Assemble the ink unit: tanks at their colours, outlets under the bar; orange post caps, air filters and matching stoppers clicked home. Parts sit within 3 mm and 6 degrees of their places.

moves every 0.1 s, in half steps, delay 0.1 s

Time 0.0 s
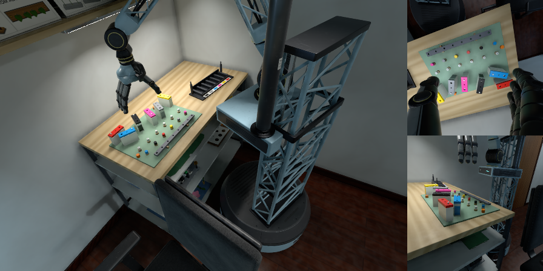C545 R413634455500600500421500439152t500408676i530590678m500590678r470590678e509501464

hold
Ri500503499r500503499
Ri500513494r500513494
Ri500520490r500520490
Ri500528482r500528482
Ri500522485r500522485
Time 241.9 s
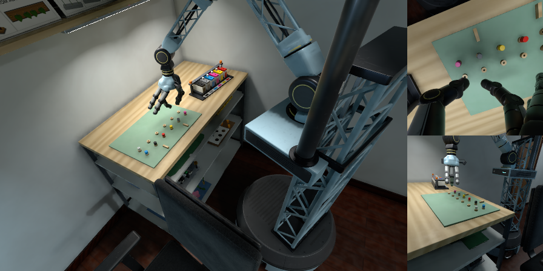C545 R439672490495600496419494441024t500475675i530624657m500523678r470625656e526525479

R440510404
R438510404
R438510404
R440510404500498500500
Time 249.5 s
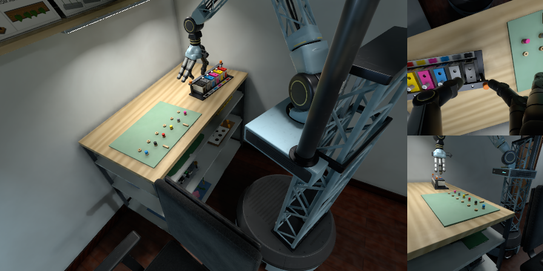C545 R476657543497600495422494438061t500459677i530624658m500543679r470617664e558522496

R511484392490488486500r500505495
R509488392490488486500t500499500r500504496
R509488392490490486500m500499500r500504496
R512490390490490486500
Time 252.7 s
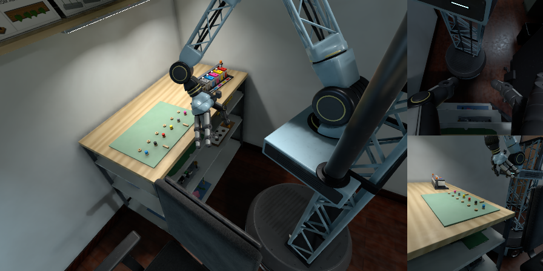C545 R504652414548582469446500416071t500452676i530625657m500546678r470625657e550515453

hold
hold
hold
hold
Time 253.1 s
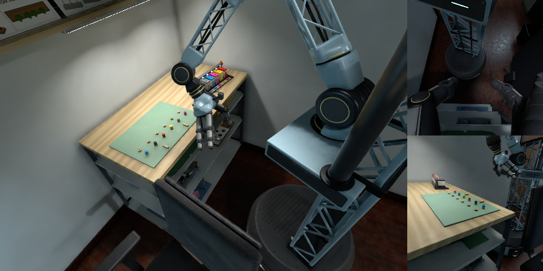C545 R505653412548582469446500416071t500452676i530625657m500546678r470625657e552515450

hold
hold
R500508500e500508500
R500520500e500520500
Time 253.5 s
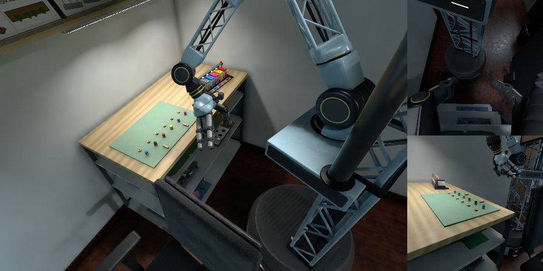C545 R505653412548582469446500416071t500452676i530625657m500546678r470625657e552515450

R500534500e500534500
R500544500e500542502
R500554500e495550503
R500552500e495548503
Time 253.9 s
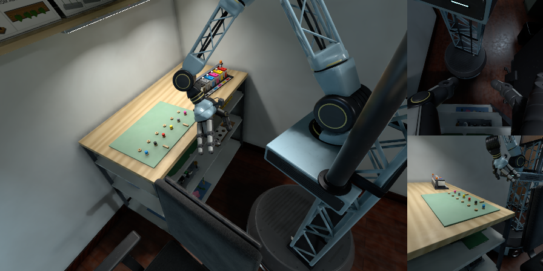C545 R505661412548582469446500416071t500452676i530625657m500546678r470625657e552521451

R502546500e498544502
R502540500e500540500
R500538500e502540498
R500540500e502540498
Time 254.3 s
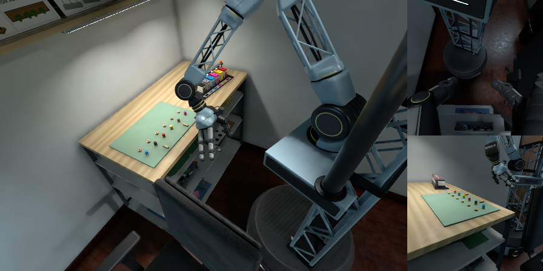C545 R505671412548582469446500416071t500452676i530625657m500546678r470625657e551531451

R500540500e502542498
R500544500e500544500
R500544500e500544500
R500542500e500542500
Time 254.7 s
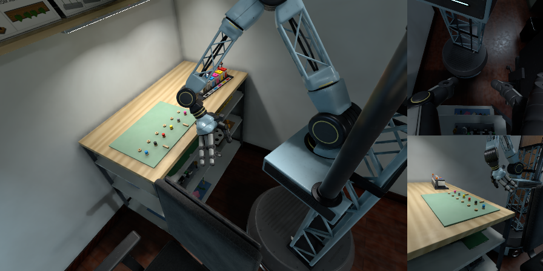C545 R505680412548582469446500416071t500452676i530625657m500546678r470625657e551540451

R500540500e502540498
R500538500e502540498
R500534500e505538497
R500522500e507528495
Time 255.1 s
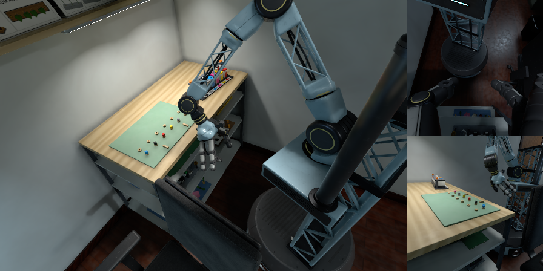C545 R505688412548582469446500416071t500452676i530625657m500546678r470625657e551549451

hold
hold
hold
hold
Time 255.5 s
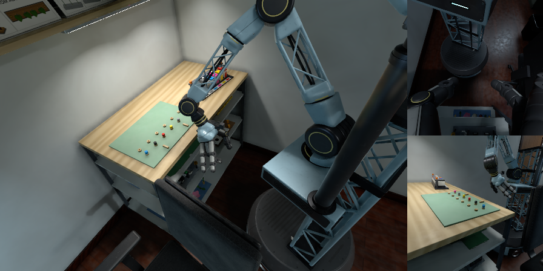C545 R505690412548582469446500416071t500452676i530625657m500546678r470625657e552552450

R502502500
hold
Rt500492503m500507502
Rt500478504m500522503
Rt500464502m500536501
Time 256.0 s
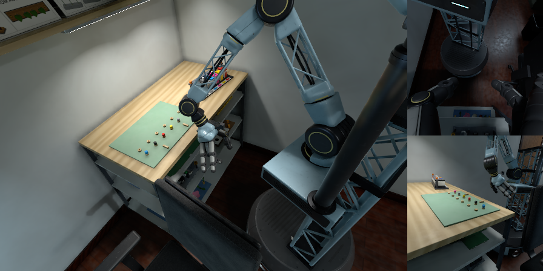C545 R505690412548582469446500416077t500448677i530625657m500549679r470625657e552552450

Rt500466499m500536498
Rt500472496m500525497
Rt500486496m500512497
Rt500493498
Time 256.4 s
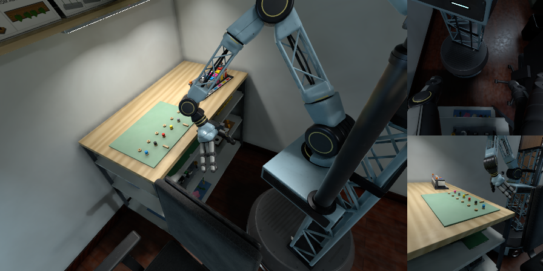C545 R505690412548582469446500416152t500411678i530625657m500588679r470625657e552552450

hold
R502502500t500500499m500499500
R508510501500502500500t500505500m500495500
R516522503500504502500t500509500m500492500
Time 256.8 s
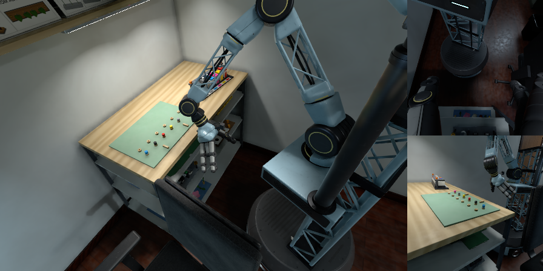C545 R505690412548582469446500416152t500409676i530625657m500589678r470625657e552552450

R531540506502506502500t500510500m500490500
R545558510504510503500t500510499m500489499
R559574511503514505500t500509499m500489500
R565584512503516505500t500507499m500489500
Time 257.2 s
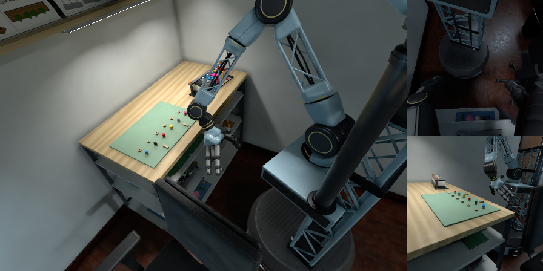C545 R512700414546583467441500419132t500420676i530625657m500576678r470625657e552553453

R568588508503514505500t500506500m500489500
R566590504501514504500t500506500m500489500
R567588500501514504500t500507500m500489500
R566590496504514503500t500508500m500489500
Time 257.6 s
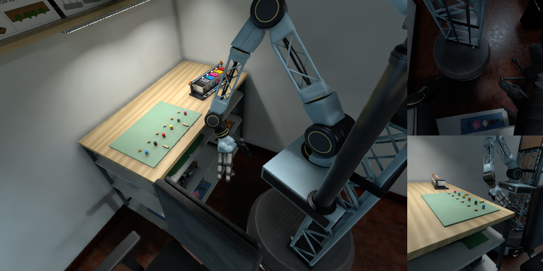C545 R526719415540584463433500426112t500428676i530625657m500563678r470625657e551559460

R565590489504512503500t500508500m500488500
R564590483502510502500t500509500m500488500
R563590479500510502500t500509500m500488495
R560590474500510500500t500509500m500488490
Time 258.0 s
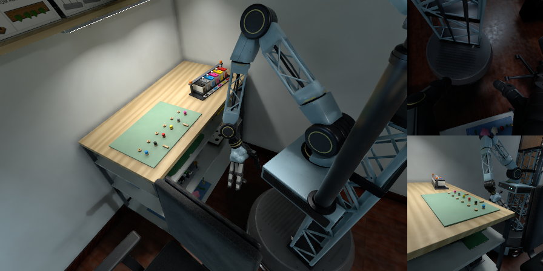C545 R540739412536585461426500432090t500436676i530625657m500550678r470625657e545570468

R559590468500508500500t500509500m500489485
R557588464500508500500t500509500m500490487
R556588459500508498500t500509499m500490491
R552588459500508498500t500510495m500490496
